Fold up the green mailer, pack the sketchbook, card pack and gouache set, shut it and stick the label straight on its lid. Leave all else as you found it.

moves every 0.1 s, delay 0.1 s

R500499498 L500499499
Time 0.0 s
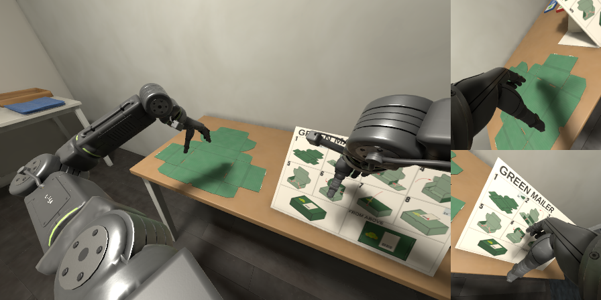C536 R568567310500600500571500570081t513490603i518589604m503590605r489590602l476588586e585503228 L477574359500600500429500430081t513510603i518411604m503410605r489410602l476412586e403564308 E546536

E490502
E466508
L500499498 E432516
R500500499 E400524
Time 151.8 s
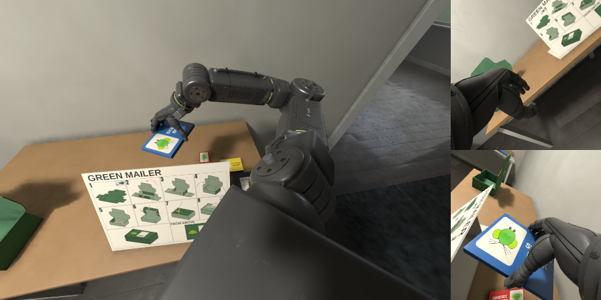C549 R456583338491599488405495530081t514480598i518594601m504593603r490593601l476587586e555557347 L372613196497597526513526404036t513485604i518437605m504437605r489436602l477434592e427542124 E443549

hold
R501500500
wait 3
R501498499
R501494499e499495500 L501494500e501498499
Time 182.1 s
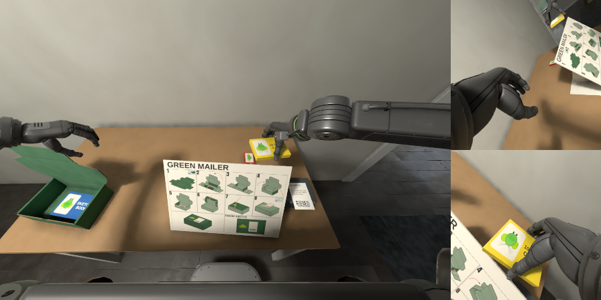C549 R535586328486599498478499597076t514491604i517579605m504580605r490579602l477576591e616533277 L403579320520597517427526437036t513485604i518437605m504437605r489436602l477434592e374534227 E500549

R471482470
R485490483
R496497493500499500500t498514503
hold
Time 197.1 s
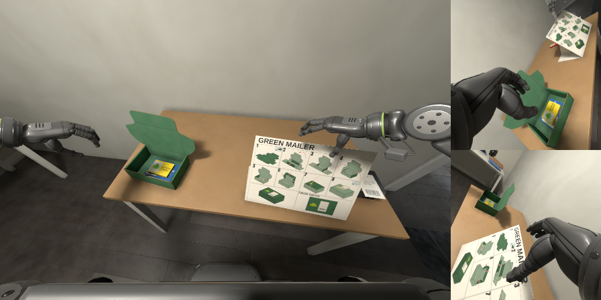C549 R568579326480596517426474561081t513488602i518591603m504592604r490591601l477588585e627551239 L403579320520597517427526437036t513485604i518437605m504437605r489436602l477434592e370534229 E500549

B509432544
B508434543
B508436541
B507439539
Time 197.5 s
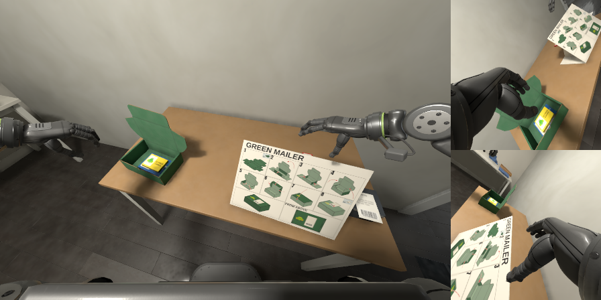C549 R568579326480596517426474561081t513488602i518591603m504592604r490591601l477588585e627551239 L403579320520597517427526437036t513485604i518437605m504437605r489436602l477434592e371534229 E500549

B507442537
B506445535
B506449533
B505454530
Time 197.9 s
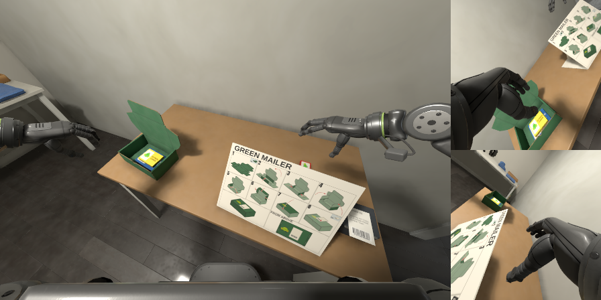C549 R568579326480596517426474561081t513488602i518591603m504592604r490591601l477588585e628551239 L403579320520597517427526437036t513485604i518437605m504437605r489436602l477434592e371534228 E500549

B505458527
B504463524
B503468521
B502473517
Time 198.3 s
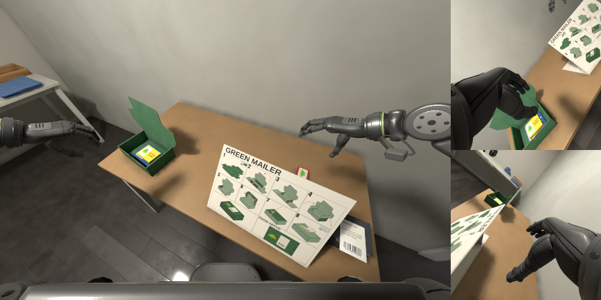C549 R568579326480596517426474561081t513488602i518591603m504592604r490591601l477588585e629551240 L403579320520597517426526437036t513485604i518437605m504437605r489436602l477434592e372534228 E500549

B502477514
B502483511
B501489507
B501494503
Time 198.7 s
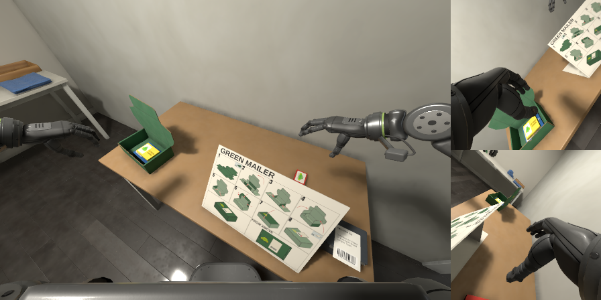C549 R568579326479596517426473561081t513488602i518591603m504592604r490591601l477588585e629551241 L403579320519597517426526437036t513485604i518437605m504437605r489436602l477434592e373534227 E500549

hold
hold
hold
hold
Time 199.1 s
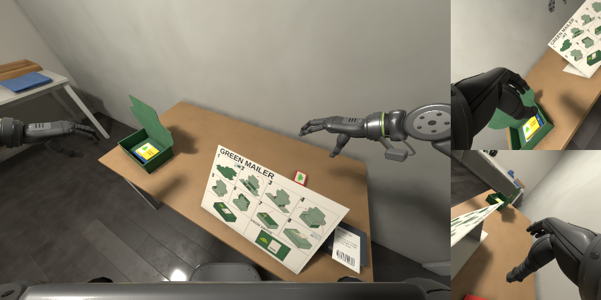C549 R568579326480596517426474561081t513488602i518591603m504592604r490591601l477588585e631551241 L403579320520597517427526437036t513485604i518437605m504437605r489436602l477434592e374534227 E500549

R501500499
hold
hold
hold
E498500
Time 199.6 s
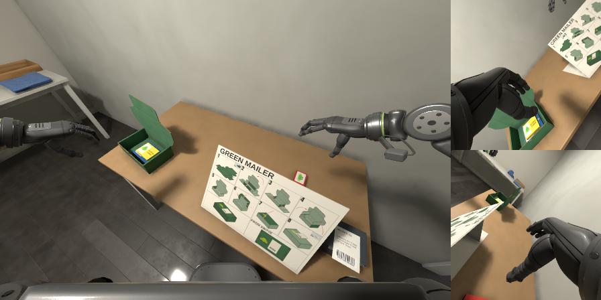C549 R568579326480596517426474561081t513488602i518591603m504592604r490591601l477588585e631551241 L403579320520597517427526437036t513485604i518437605m504437605r489436602l477434592e374534227 E500549

E480500
E449500
E415500
E390500
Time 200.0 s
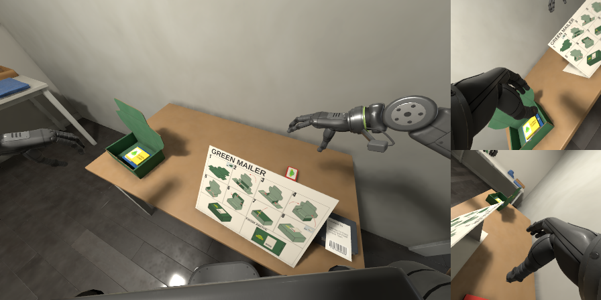C549 R557579333478596514419474552081t513488602i518591603m504592604r490591601l477588585e629551256 L393579308518597519434526429036t513485604i518437605m504437605r489436602l477434592e375534212 E493549

E380500
E389500
E416500
hold
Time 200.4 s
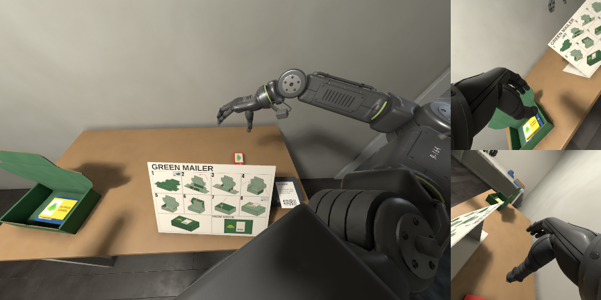C549 R503579347474596502404474509081t513488602i518591603m504592604r490591601l477588585e602551312 L369579249507597525475526407036t513485604i518437605m504437605r489436602l477434592e398534155 E465549

hold
hold
hold
hold
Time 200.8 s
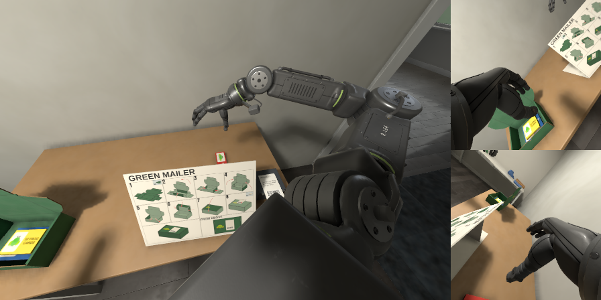C549 R489579346474596499404474497081t513488602i518591603m504592604r490591601l477588585e592551323 L368579233504597526486526404036t513485604i518437605m504437605r489436602l477434592e407534144 E459549

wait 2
R503520506499498498500t500503501i500496501m500496501r500497501l500496502
R505541513498497495500t500503502i500496502
R507558519497496493500m500496501
R508562521497495492500t500502501i500498501m500496501r500496501
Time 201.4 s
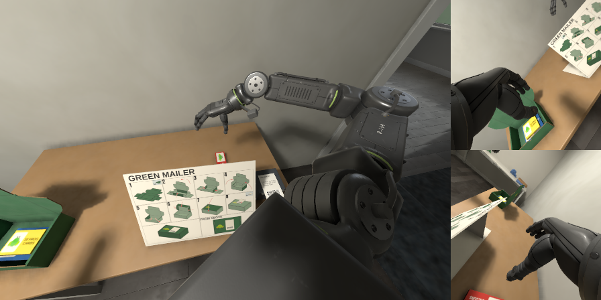C549 R490587349477597497403477495081t513490603i518587605m504588605r490589602l477583588e591551324 L368579233504597526486526404036t513485604i518437605m504437605r489436602l477434592e407534144 E459549

R509563521497495492500t500505501m500499500
R508563520498495492500t500503501i500498500m500498500
R508563520498495492500
R508563520498495492500i500499500
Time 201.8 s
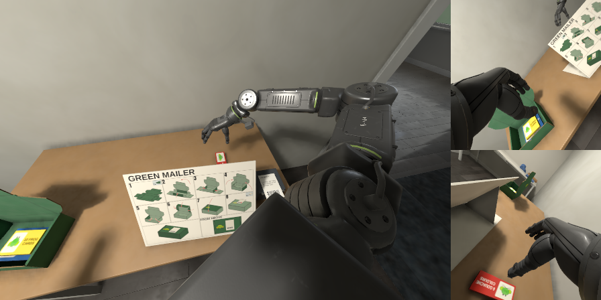C549 R492609356486599492402485490079t513494604i517585605m504586605r490586603l477582589e585550329 L368579233504597526486526404036t513485604i518437605m504437605r489436602l477434592e407534144 E459549

R508562520498496492500
R507562520498496492500
R507563520498496492500
R507560519498495493500
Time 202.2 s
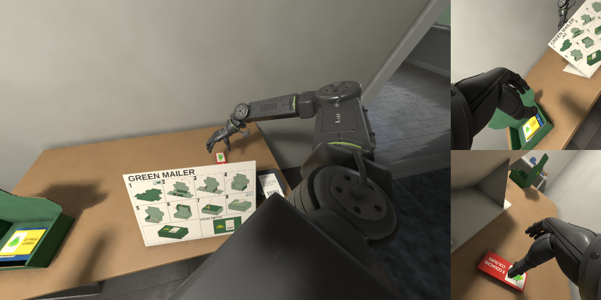C549 R495631363496599488401494485079t513494605i517585605m504585605r490586603l477582589e574553336 L368579233504597526486526404036t513485604i518437605m504437605r489436602l477434592e407534144 E459549

R505542513499497495500
R503521506
hold
hold
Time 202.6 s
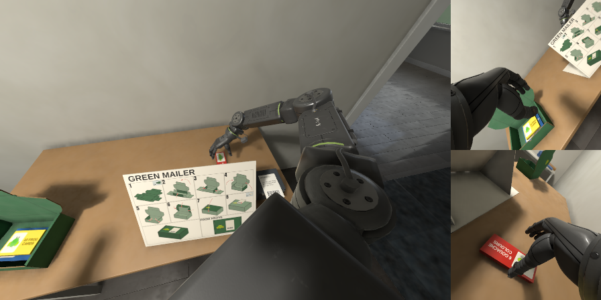C549 R497644367502599486402500481078t513494605i517584605m504585605r490586603l477582589e564560339 L368579233504597526486526404036t513485604i518437605m504437605r489436602l477434592e408534143 E459549

R501499499500500500500
hold
hold
hold
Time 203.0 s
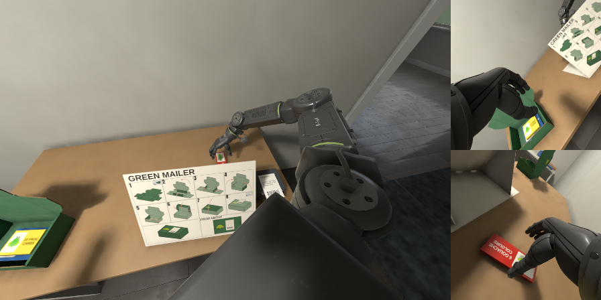C549 R497644367502599486402500481078t513494605i517584605m504585605r490586603l477583589e564560340 L368579233504597526486526404036t513485604i518437605m504437605r489436602l477434592e408534144 E459549

R500516498500499500500
R500531496e490523500
R499538495e487526500
R500534497501499499500e488523499
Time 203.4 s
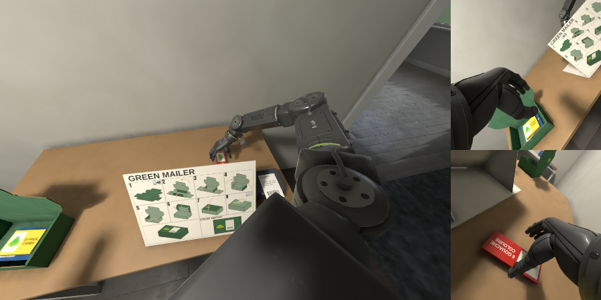C549 R496651367503599486402500481078t513494605i517584605m504585605r490586603l477583589e562563340 L368579233504597526486526404036t513485604i518437605m504437605r489436602l477434592e408534144 E459549

R500528498e490521498
R501524499
R501517499
hold
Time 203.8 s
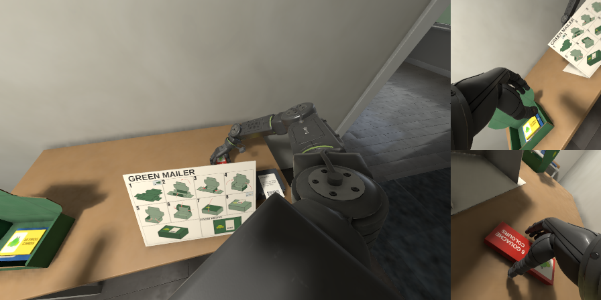C549 R496661366504599486402501480078t513494605i517584605m504585605r490586603l477583589e559571339 L368579233504597526486526404036t513485604i518437605m504437605r489436602l477434592e408534144 E459549

hold
R501501499500500500500
hold
hold
Rt500505500i500494500m500493501r500496500l500495502
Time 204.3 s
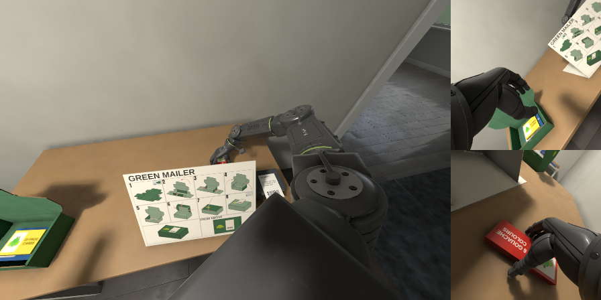C549 R496662366503599487402500480078t513494605i517584605m504585605r490586603l477583589e558572339 L368579233504597526486526404036t513485604i518437605m504437605r489436602l477434592e408534144 E459549

Rt500511500i500489500m500488501r500490500l500489503
Rt500511500i500489500m500487501r500489500l500488503
Rt500509499i500490499m500488500r500489500l499488501
Rt499510500i500489500m500488500r500489500l499493499
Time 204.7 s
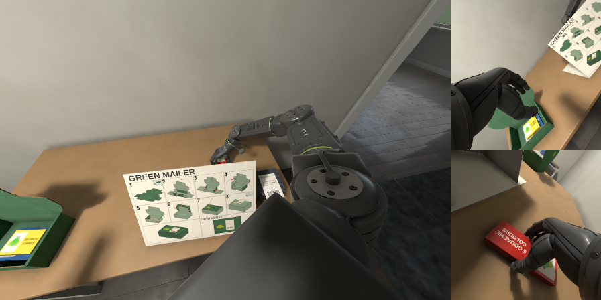C549 R496662366503599487402500480059t513504605i517574605m504578605r490576603l478569593e558572339 L368579233504597526486526404036t513485604i518437605m504437605r489436602l477434592e408534144 E459549

Rt499502500i500489500m500488500r500489500
Rt499498500i501500500m500488500r500495500l500510499
Rt500504500i500499500m499502500l500502500
Rt501512499i500497499r500500499l500502499
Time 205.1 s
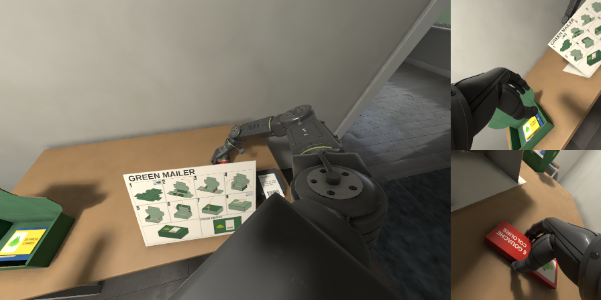C549 R496662366503599487402500480050t513504605i518568605m504567605r490566603l477570593e558572339 L368579233504597526486526404036t513485604i518437605m504437605r489436602l477434592e408534144 E459549

Rt501519498i500493499m500506500l500502499
Rt501516499m500503501r500498499l500502500
Rt500516498i500490499m500499500l500499500
Rt500515499m500499501l500499500
hold
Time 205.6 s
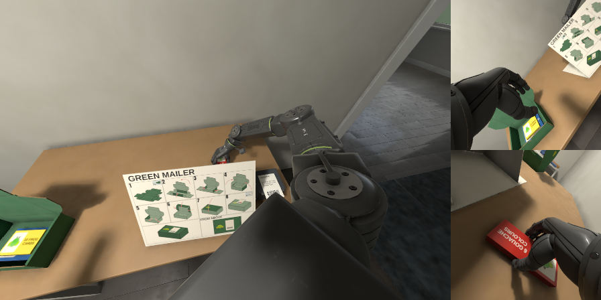C549 R496662366503599487402500480048t513509604i518569605m504570604r490568602l477571592e558572339 L368579233504597526486526404036t513485604i518437605m504437605r489436602l477434592e407534144 E459549

Rl500500499
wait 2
Rl500497501
R501497499
R501492499
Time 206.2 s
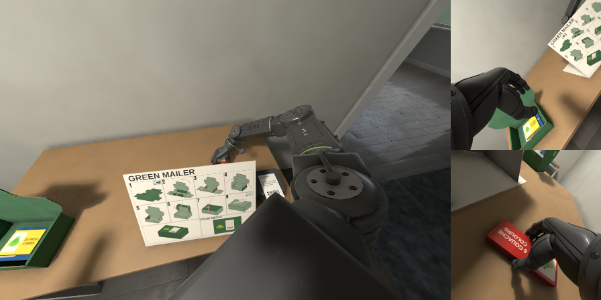C549 R496662366503599487402500480048t513509605i518569605m504569605r490568602l477568592e558572339 L368579233504597526486526404036t513485604i518437605m504437605r489436602l477434592e407534144 E459549

R500482499
R500469500t500515498l500501500
R501467500
R501478499
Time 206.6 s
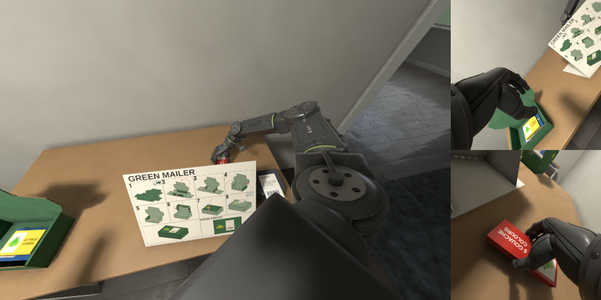C549 R496655366503599487402501480048t513509605i518569605m504570605r490568602l477567592e561569339 L368579233504597526486526404036t513485604i518437605m504437605r489436602l477434592e408534144 E459549

R501490499
hold
hold
hold
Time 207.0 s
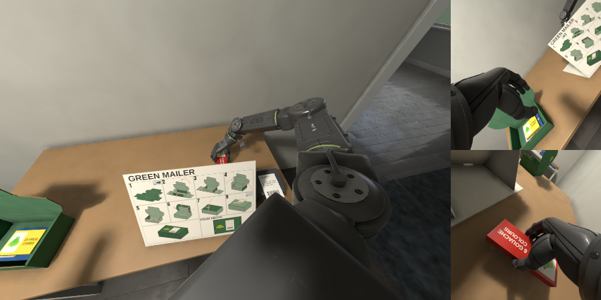C549 R496651366503599487402501480048t513509605i518569605m504570605r490568602l477568592e563566339 L368579233504597526486526404036t513485604i518437605m504437605r489436602l477434592e408534144 E459549

R498479494501502503500
R496459488502503505500
R494443484502504506500e531472491
R494439482502504507500e531473489
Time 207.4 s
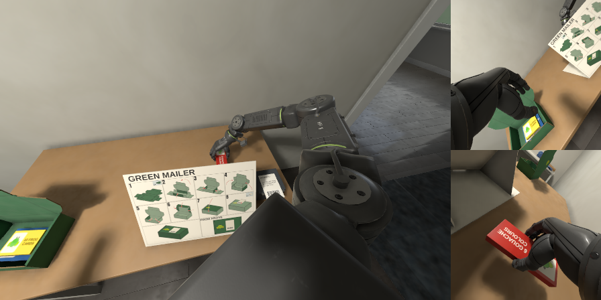C549 R496644364500599488402498482048t513509605i518569605m504570605r490568602l477568592e567564338 L368579233504597526486526404036t513485604i518437605m504437605r489436602l477434592e408534143 E459549

R494439483502504507500
R493439483502504507500
R493439483502505507500
R494439483502505507500
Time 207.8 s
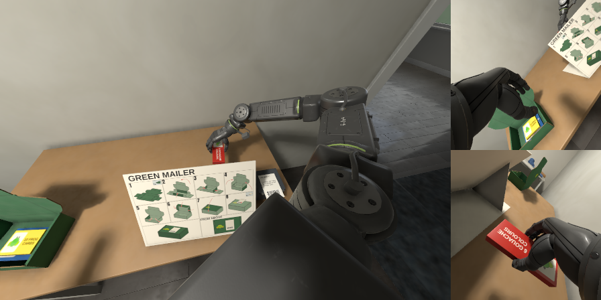C549 R493623359492599491401491487048t513509605i518569605m504570605r490568602l477568592e577555334 L368579233504597526486526404036t513485604i518437605m504437605r489436602l477434592e408534144 E459549

R494439482502505507500
R494439483502504507500
R493439483502504507500
R493439483502504507500
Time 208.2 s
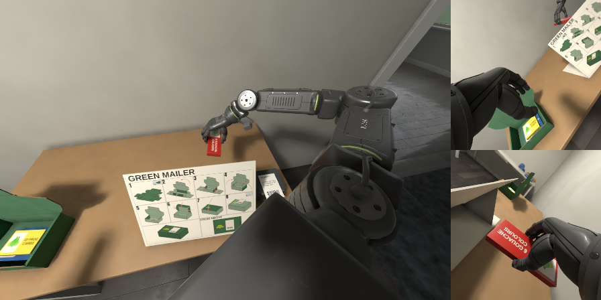C549 R490602353483598495402483492048t513509605i518569605m504570605r490568602l477568592e585552329 L368579233504597526486526404036t513485604i518437605m504437605r489436602l477434592e407534144 E459549

R494440483502504507500
R494443484502504506500
R496460488
R498479493
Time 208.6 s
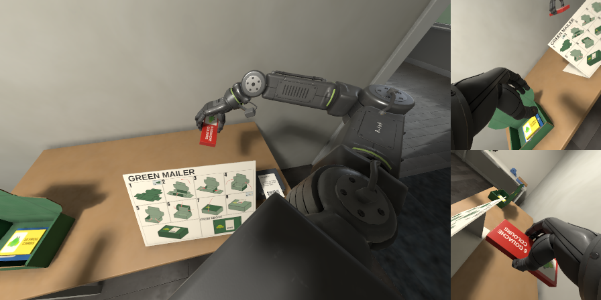C549 R487582348476597499403476497048t513509605i518569605m504570605r490568602l477568592e589551325 L368579233504597526486526404036t513485604i518437605m504437605r489436602l477434592e407534144 E459549

R500493497500500501500
R501498499500500501500
hold
hold
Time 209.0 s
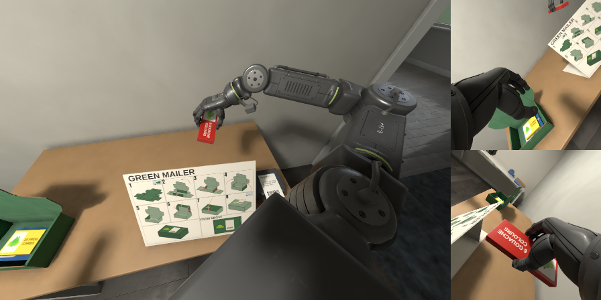C549 R487579347475597499403475497048t513509605i518569605m504570605r490568602l477568592e590550325 L368579233504597526486526404036t513485604i518437605m504437605r489436602l477434592e407534144 E459549

B500501499
B500505498
B501510495
B502516492
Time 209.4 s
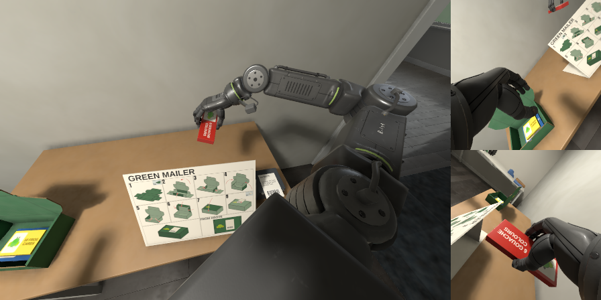C549 R487579347474597499403474497048t513509605i518569605m504570605r490568602l477568592e589550325 L368579233504597526486526404036t513485604i518437605m504437605r489436602l477434592e407534144 E459549

B503522489
B503527487
B503532485
B504537482
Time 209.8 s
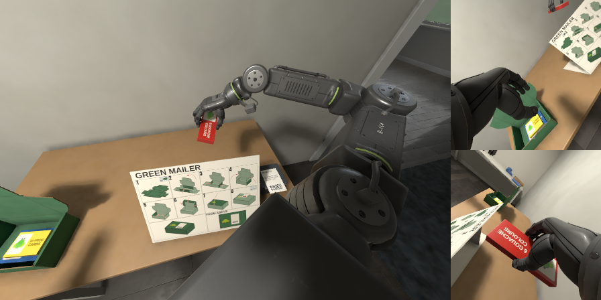C549 R487579347474597499403474497048t513509605i518569605m504570605r490568602l477568592e590550326 L368579233504597526486526404036t513485604i518437605m504437605r489436602l477434592e409534144 E459549

B505541479
Rt501515498m500498499r500498500 B505546477
B506550476
B506554474
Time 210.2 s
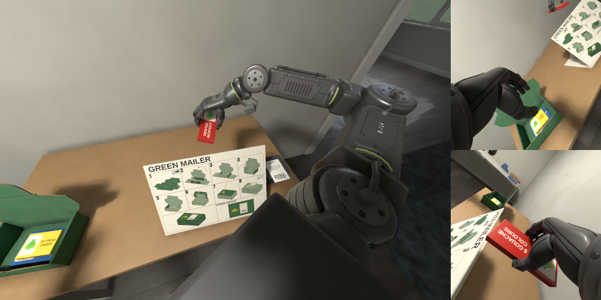C549 R487579347474597499403474497048t513509604i518569605m504569605r490568602l477568592e590550327 L368579233504597526486526404036t513485604i518437605m504437605r489436602l477434592e410534144 E459549

B507557472
B507560470
B508563469
B508566468
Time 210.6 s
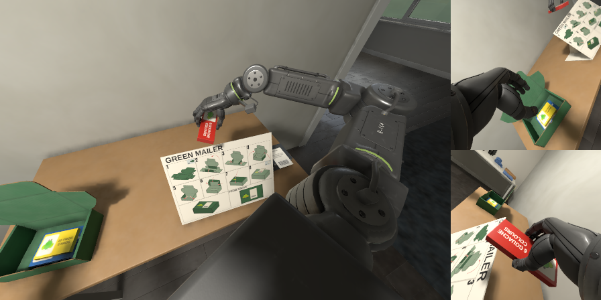C549 R487579347474597499403474497048t513509604i518569605m504569605r490568602l477568592e591550328 L368579233504597526486526404036t513485604i518437605m504437605r489436602l477434592e411534145 E459549

B509567467
B509568466
B509570465
B509571465
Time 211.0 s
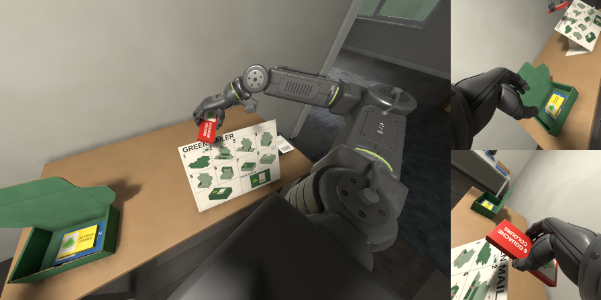C549 R487579347475597499403474497048t513509604i518569605m504569605r490568602l477568592e591550328 L368579233504597526486526404036t513485604i518437605m504437605r489436602l477434592e411534145 E459549

B509571465
B509570466
B508569466
B508568466
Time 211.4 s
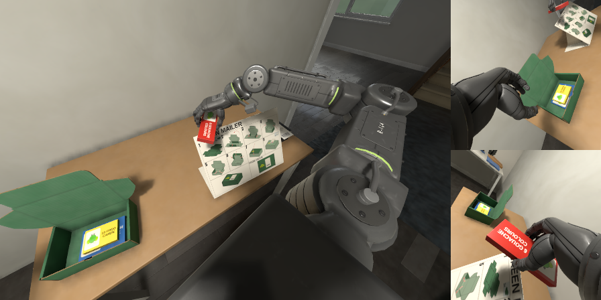C549 R487579347475597499403475497048t513509604i518569605m504569605r490568602l477568592e592550328 L368579233504597526486526404036t513485604i518437605m504437605r489436602l477434592e411534145 E459549

B508567467
B508565468
B508562469
B508560471
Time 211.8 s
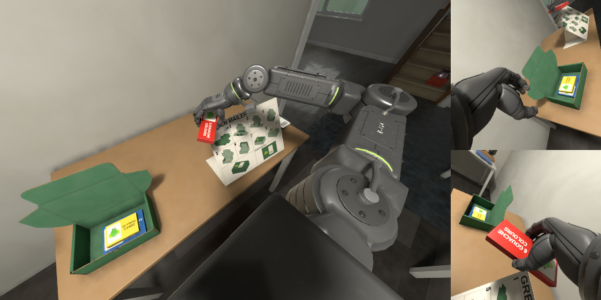C549 R487579347475597499403475497048t513509604i518569605m504569605r490568602l477568592e591550328 L368579233504597526486526404036t513485604i518437605m504437605r489436602l477434592e411534145 E459549

B507557473
B506553474
B506549475
B505545478
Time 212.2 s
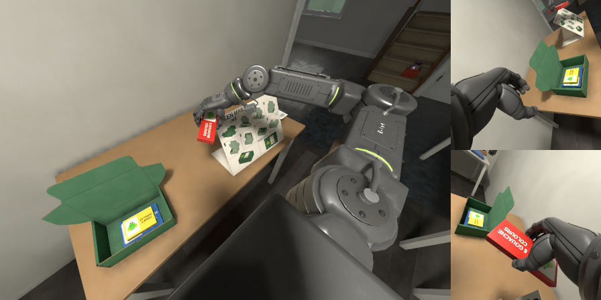C549 R487579347475597499403475497048t513509604i518569605m504569605r490568602l477568592e591550327 L368579233504597526486526404036t513485604i518437605m504437605r489436602l477434592e411534145 E459549

B504540480
B504535483
B504530485
B503525488
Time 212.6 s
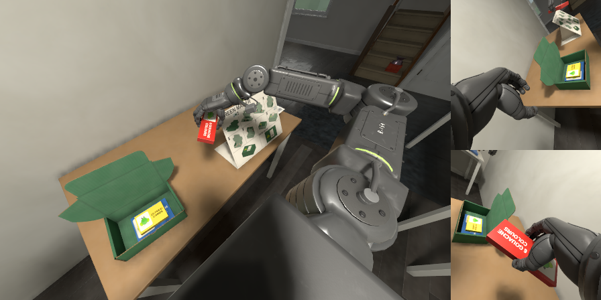C549 R487579347475597499403475497048t513509604i518569605m504569605r490568602l477568592e591550327 L368579233504597526486526405036t513485604i518437605m504437605r489436602l477434592e410534145 E459549

B502520490
B501515493
B501509495
B500504498
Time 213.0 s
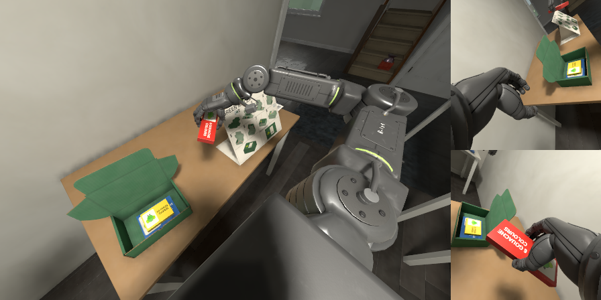C549 R487579347475597499403475497048t513509604i518569605m504569605r490568602l477568592e591550325 L368579233504597526486526404036t513485604i518437605m504437605r489436602l477434592e409534144 E459549

hold
hold
hold
hold
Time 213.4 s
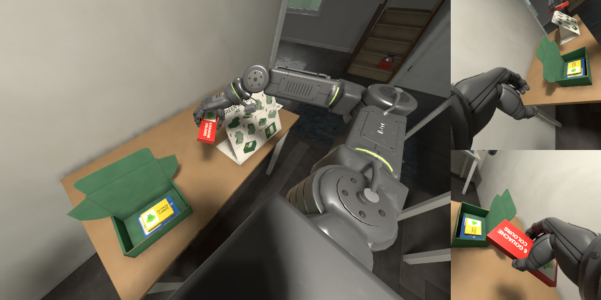C549 R487579347474597499403474497048t513509604i518569605m504569605r490568602l477568592e590550325 L368579233504597526486526404036t513485604i518437605m504437605r489436602l477434592e407534144 E459549

hold
E508500
E532500
E565500
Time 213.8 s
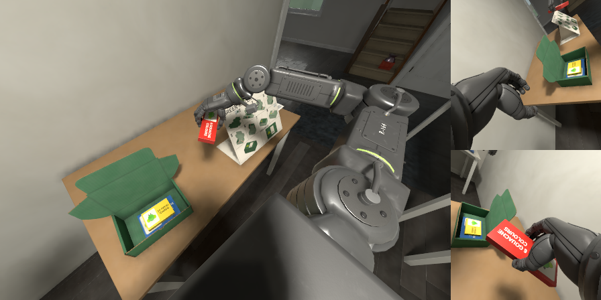C549 R489579347475597500403475499048t513509604i518569605m504569605r490568602l477568592e591550323 L368579235504597526484526405036t513485604i518437605m504437605r489436602l477434592e406534145 E460549

E597500
E616500
E618500
E602500
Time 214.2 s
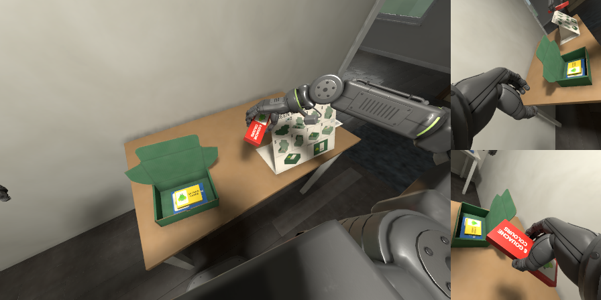C549 R535579343476597509410475536048t513509604i518569605m504569605r490568602l477568592e621550281 L380579286514597522449526418036t513485604i518437605m504437605r489436602l477434592e381534189 E482549

E569500
hold
hold
hold
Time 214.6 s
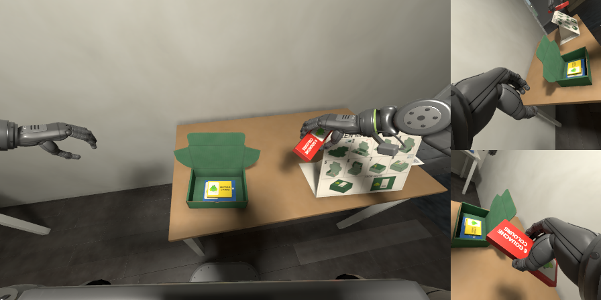C549 R567579328480597516425475561048t513509604i518569605m504569605r490568602l477568592e630550244 L402579319520597517427526437036t513485604i518437605m504437605r489436602l477434592e374534226 E499549

hold
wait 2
R482513499498506500500
R464526500496511500500
R450536500494515500500
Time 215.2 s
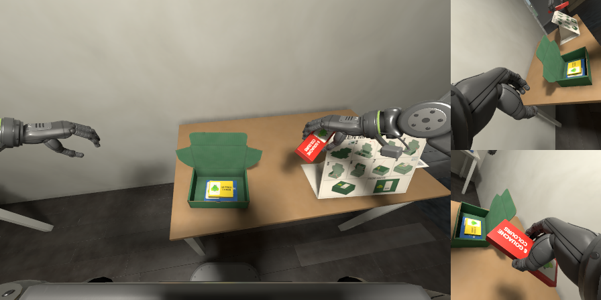C549 R567580327481597516426475563048t513509604i518569605m504569605r490568602l477568592e630550244 L403579320520597517426526437036t513485604i518437605m504437605r489436602l477434592e374534227 E500549

R445538500494516500500
R444538499494516500500
R443538498495516501500
R444538498495516501500
